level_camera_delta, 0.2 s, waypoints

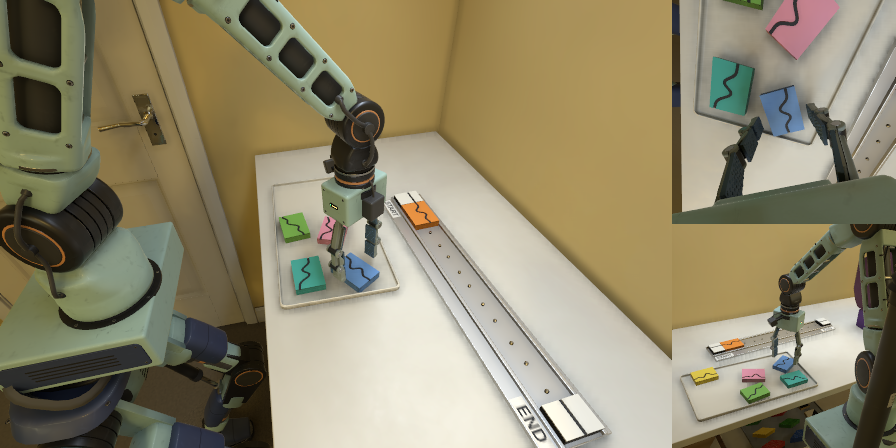R 19 476 468, 1 100 0, 72 0 69, 75. Base. Camera 526, -2 64 77, 100 4 0

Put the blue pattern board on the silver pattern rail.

R500502500500500500500 B500500500
